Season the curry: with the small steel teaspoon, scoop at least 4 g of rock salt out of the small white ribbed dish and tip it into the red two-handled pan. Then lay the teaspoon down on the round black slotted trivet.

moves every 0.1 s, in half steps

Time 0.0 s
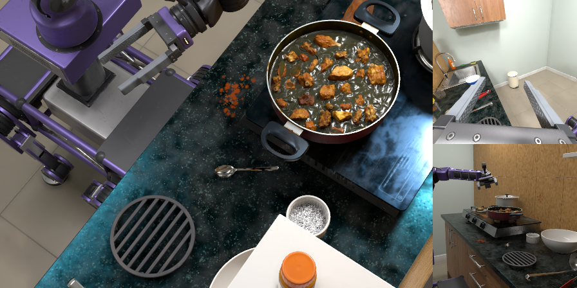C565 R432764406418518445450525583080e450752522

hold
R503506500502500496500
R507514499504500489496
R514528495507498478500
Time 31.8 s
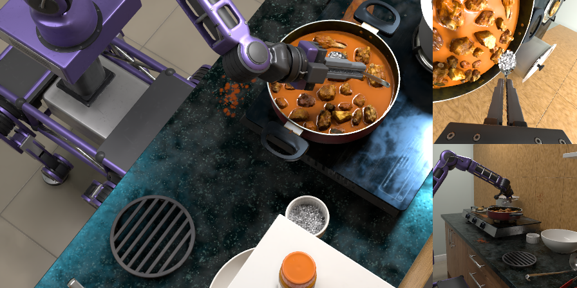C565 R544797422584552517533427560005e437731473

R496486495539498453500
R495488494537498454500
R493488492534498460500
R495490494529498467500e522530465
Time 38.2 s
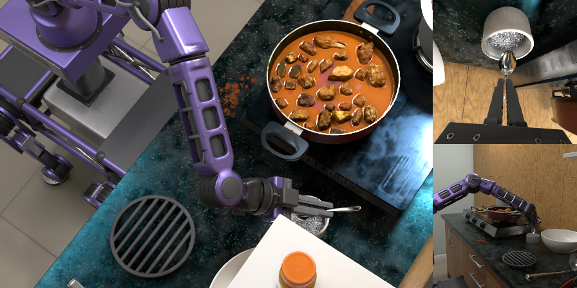C565 R528835366580559501506489599005e452763442

hold
hold
hold
hold
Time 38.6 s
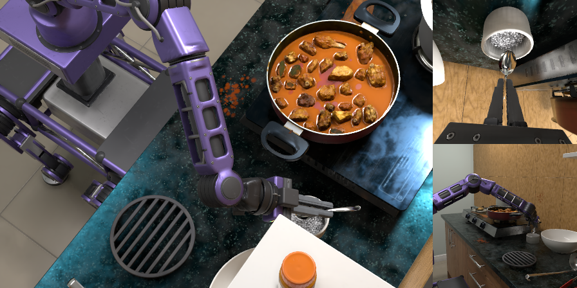C565 R528835366580559502506489599005e452763442

hold
hold
hold
hold
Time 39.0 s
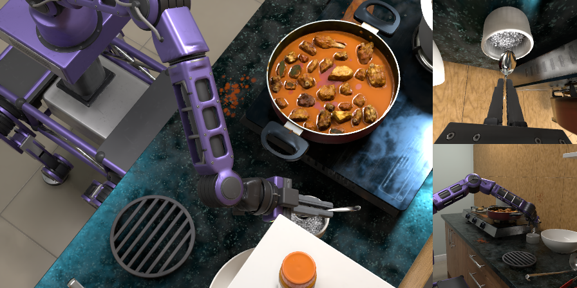C565 R528835366580559502506489599005e452763442

hold
hold
hold
hold
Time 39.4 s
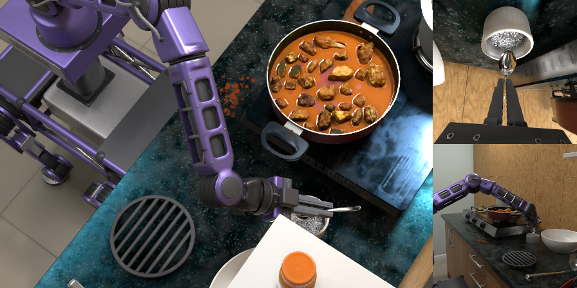C565 R528835366580559502506489599005e452763442

hold
hold
hold
hold
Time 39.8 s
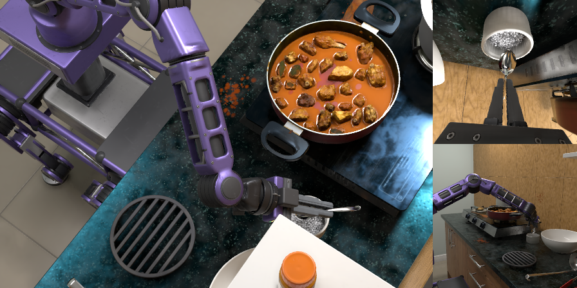C565 R528835366580559502506489599005e452763442

hold
hold
hold
hold
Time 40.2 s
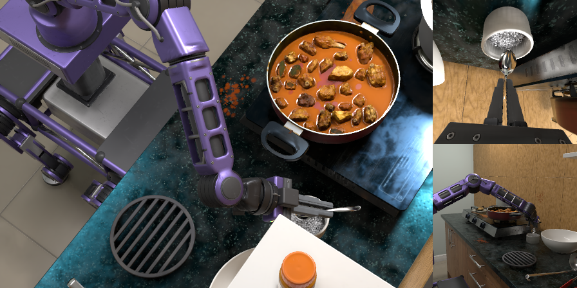C565 R528835366580559502506489599005e452763442

hold
hold
hold
hold
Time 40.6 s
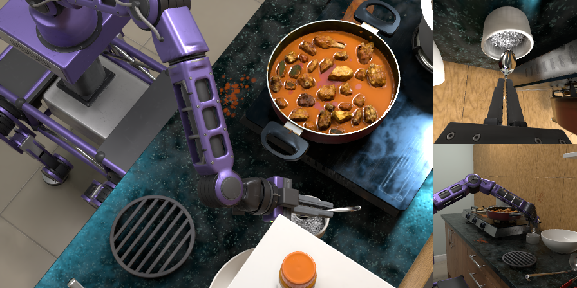C565 R528835366580559502506489599005e452763442

hold
hold
hold
hold
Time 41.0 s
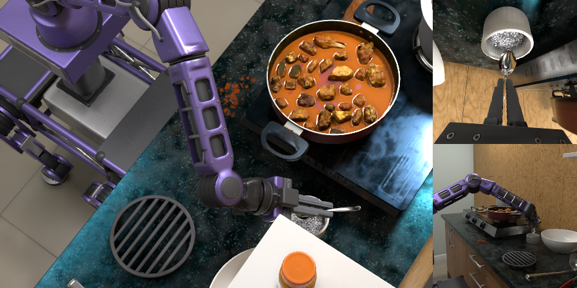C565 R528835366580559502506489599005e452763442

hold
hold
hold
hold
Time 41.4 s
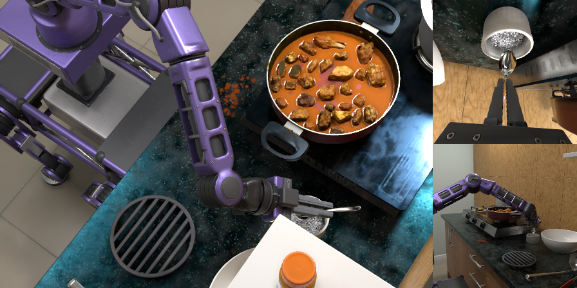C565 R528835366580559502506489599005e452763442

hold
hold
hold
R504500505495500491500
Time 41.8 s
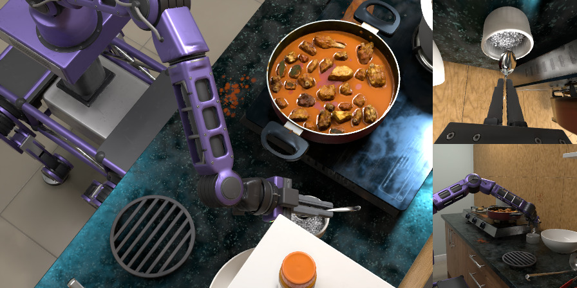C565 R528835366581559501506490599005e452763442

R509502511491500481500
R513508518492500473500
R513518521495500470500
R509530516497502476500
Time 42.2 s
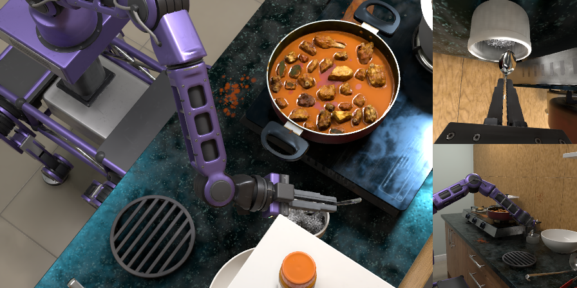C565 R531838370591542498504494600005e451763442

R506536510498502483500
R500532506499500490500
R493526501499500496500
R490514498500500500500
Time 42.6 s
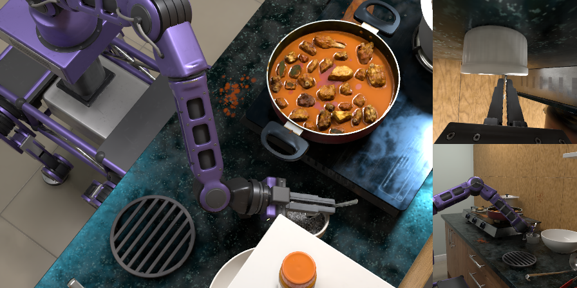C565 R530844371593536497505495600005e452767439

R487508498500500506500
R482504497501500504500
R482502497
R486504496501500507500
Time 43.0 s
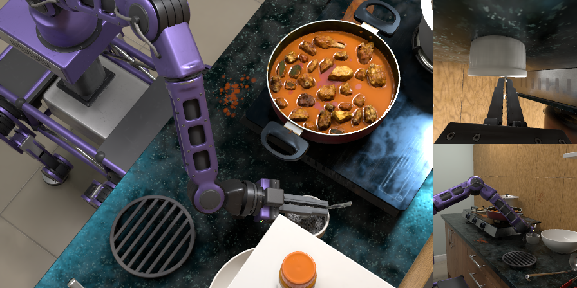C565 R527845370592538498505494600005e451766439

R492508497502500517500e508496512
R495512497503498524500e512500516
R499512498502498527500
R502504499503500524500
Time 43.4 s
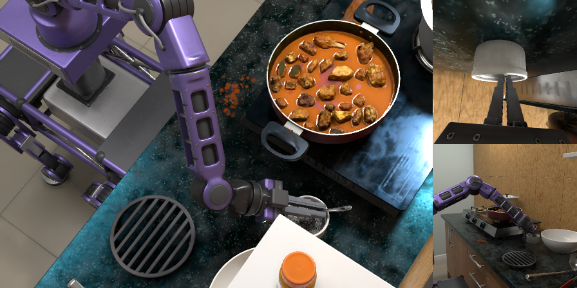C565 R526847370584554499505493600005e453766442

R506492498502502517500
R511480491500500506500
R513470481498500491500
R513472475499500477500
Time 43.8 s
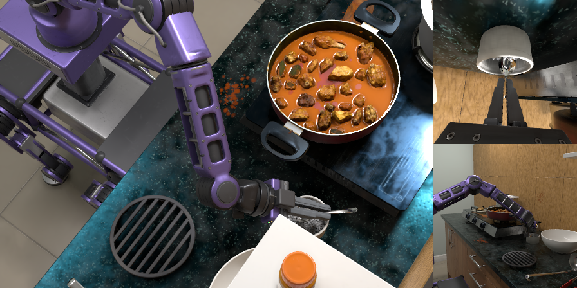C565 R528843367584554499506493600005e453765442

R513478473498500467500
R509490474497500463500
R503502479497500466500
R499516487498500486500
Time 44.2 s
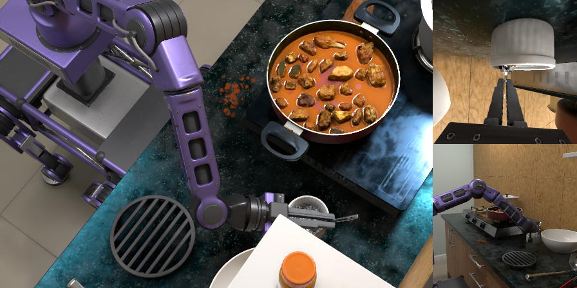C565 R529842362594533498504494600005e450770434

R500526497500500506500
R494518505
R485508508
R480502507
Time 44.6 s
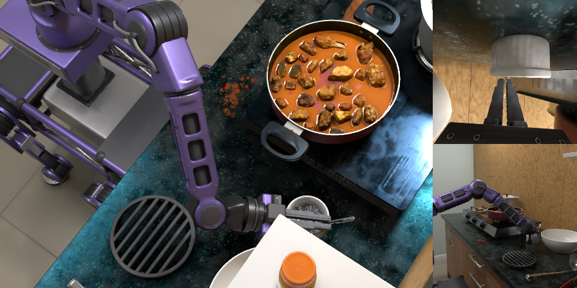C565 R528845362593536498504495600005e450771434

R483500507
R486502505501500504500
R491508505502500514500
R497512505503500524500
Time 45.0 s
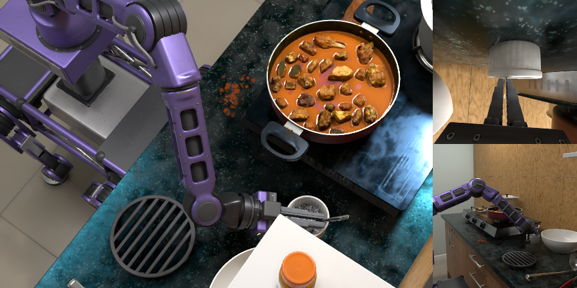C565 R525846364590543499505494600005e450769435

R500512503504500529500
R501504502504500526500e514496522
R504492499502500520500
R513482502499500508500
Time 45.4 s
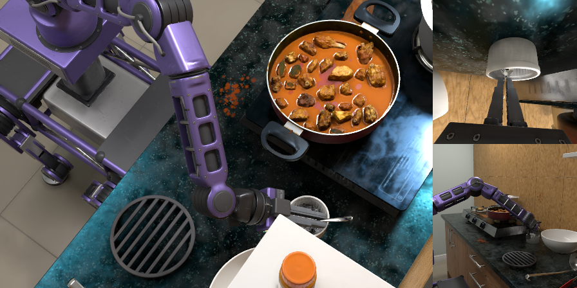C565 R525847364582557500506493600005e452767439

R520474504498500494500
R524474506498500483500
R527482506497500476500
R522496507498500473500
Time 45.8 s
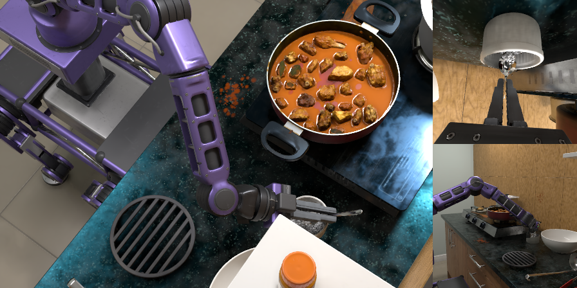C565 R531841366589546499505494600005e452766439

R514506507498500473500
R501516502498500483500
R493520501
R484512503499500496500
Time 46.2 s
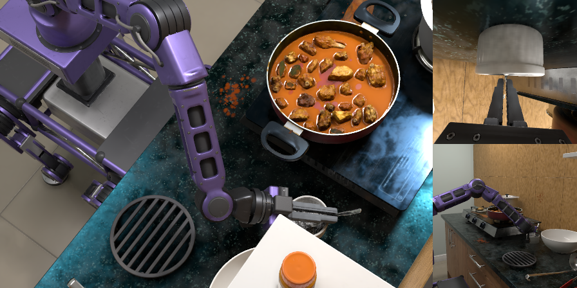C565 R531845366593536498504495600005e451770436

R477504501
R480506502502500509500
R489512502504500523500
R491514502504500531500
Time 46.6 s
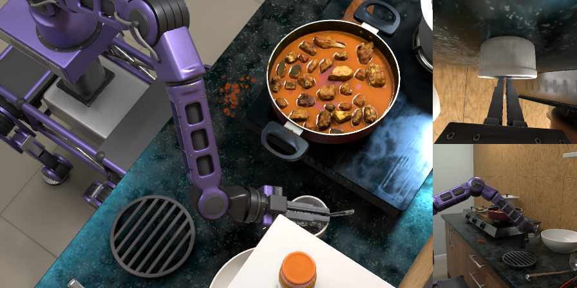C565 R527846367591542499505494600005e451768437

R490514501502500533500e514494525
R490516501502500527500
R493510501503500524500
R497502500502500520500
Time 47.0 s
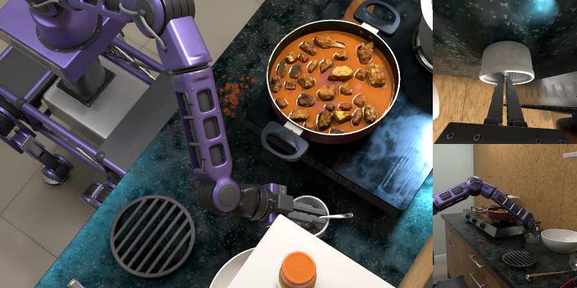C565 R525849367578563500506493600005e453767441

R501496502502500517500
R506492500503500521500
R507490499504500529500
R506490500504500531500
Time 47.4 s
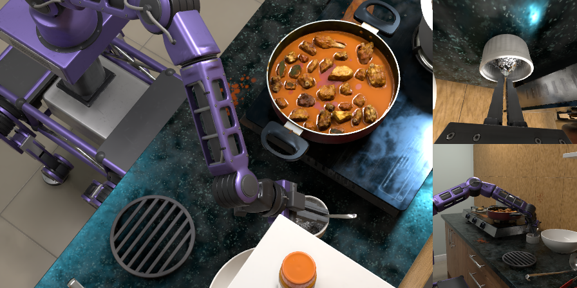C565 R526847367568574501507492599005e456768443

R504488499502500530500
R506486498501500523500
R507486499503500516500
R504492502502500511500
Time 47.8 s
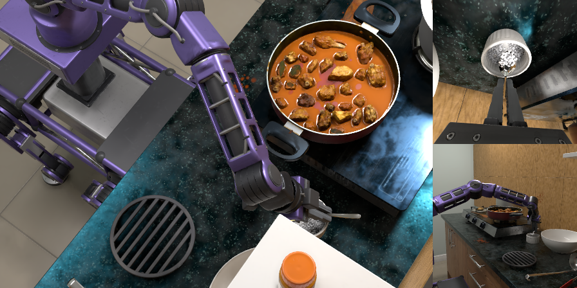C565 R527844367552585503509491599005e457772443

R503496500501500510500
R503498500
hold
hold
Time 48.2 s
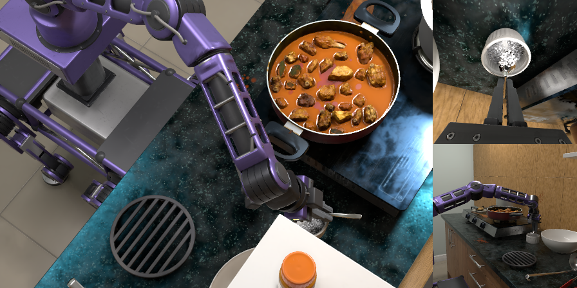C565 R528844367549587503510491599005e458773443

hold
hold
hold
hold
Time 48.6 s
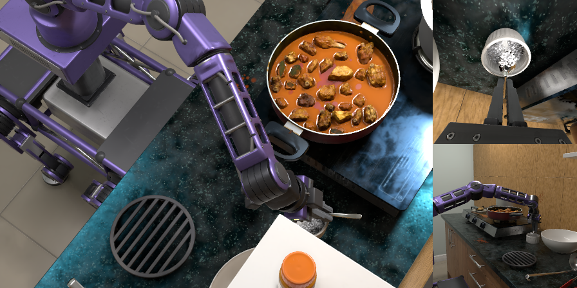C565 R528844367549587503509491599005e458773443

hold
hold
hold
hold
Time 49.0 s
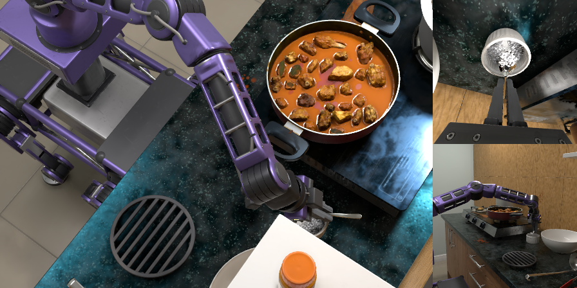C565 R528844367549587503509491599005e458773443

hold
hold
hold
hold
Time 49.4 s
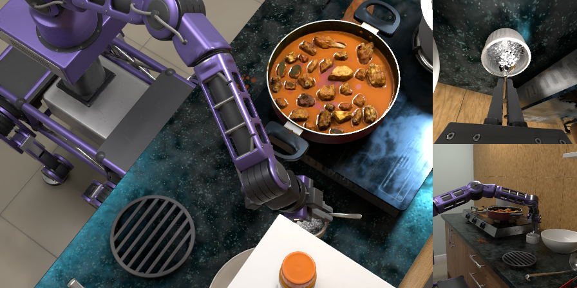C565 R528844367549587503509491599005e458773443

hold
hold
hold
hold
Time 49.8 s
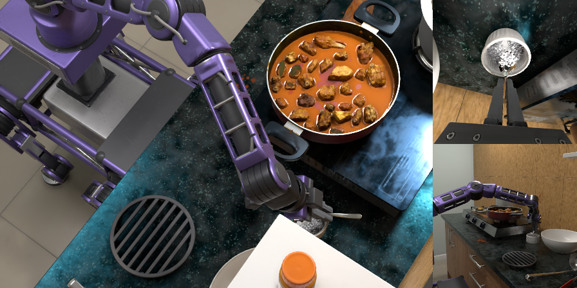C565 R528844367549587503509491599005e458773443

hold
hold
hold
hold
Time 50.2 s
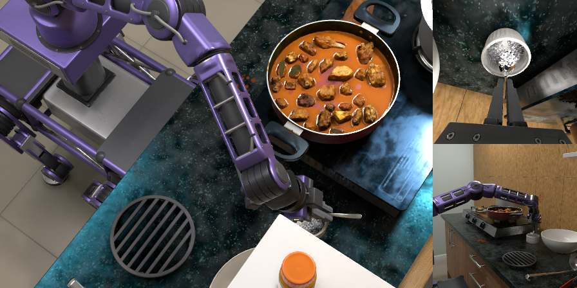C565 R528844367549587503509491599005e458773443

hold
hold
hold
hold
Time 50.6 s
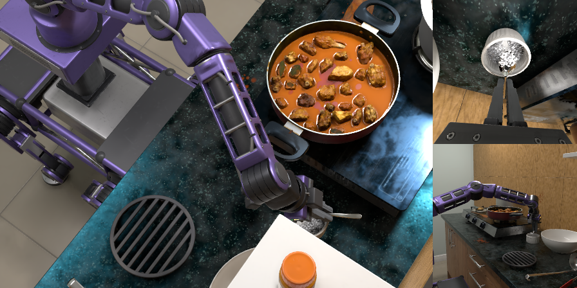C565 R528844367549587503509491599005e458773443

hold
hold
hold
hold
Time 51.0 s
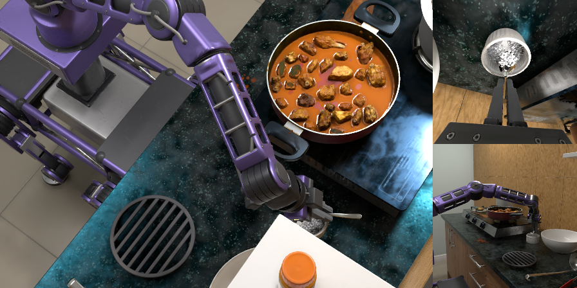C565 R528844367549587503509491599005e458773443

hold
hold
hold
hold
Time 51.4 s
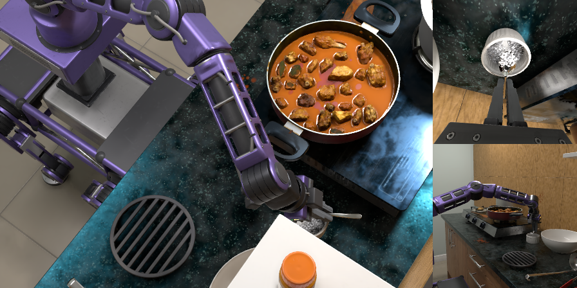C565 R528844367549587503509491599005e458773443

hold
hold
hold
hold
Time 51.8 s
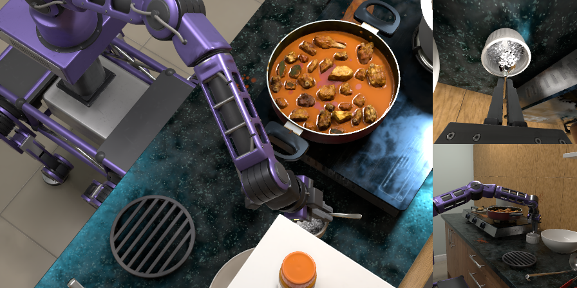C565 R528844367549587503509491599005e458773443

hold
hold
hold
hold
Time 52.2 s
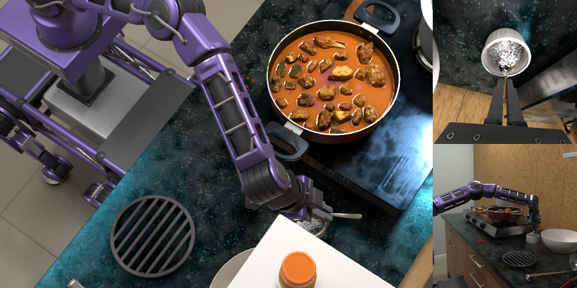C565 R528844367549587503509491599005e458773443

hold
hold
hold
hold
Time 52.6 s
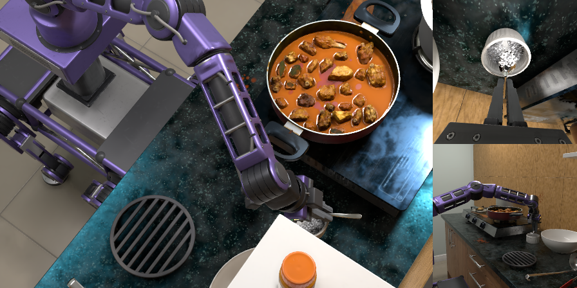C565 R528844367549587503509491599005e458773443

hold
hold
hold
hold
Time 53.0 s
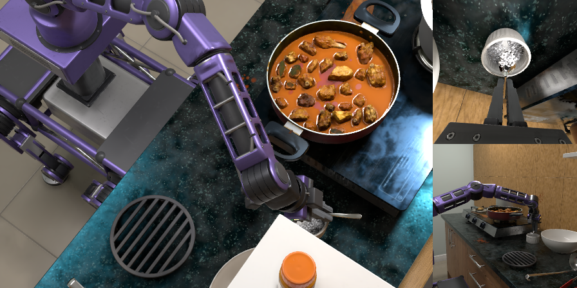C565 R528844367549587503509491599005e458773443

hold
hold
hold
hold
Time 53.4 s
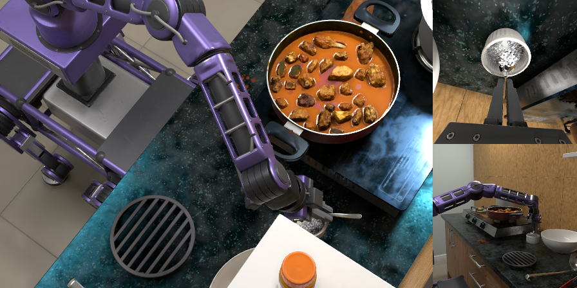C565 R528844367549587503509491599005e458773443

hold
hold
hold
hold
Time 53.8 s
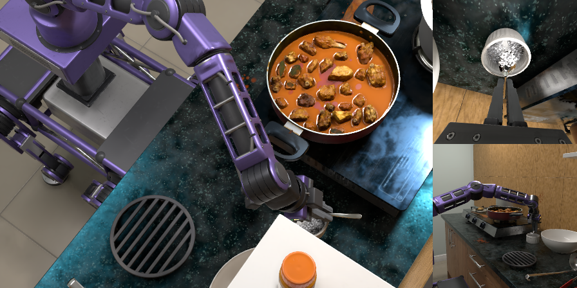C565 R528844367549587503509491599005e458773443

hold
hold
hold
hold
